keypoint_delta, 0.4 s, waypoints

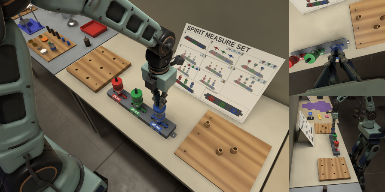R 20 564 409, 1 100 1, 75 0 -66, 10. Base. Camera 1587, -5 78 62, 100 6 0

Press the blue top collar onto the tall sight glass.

R500497500506500492490500506
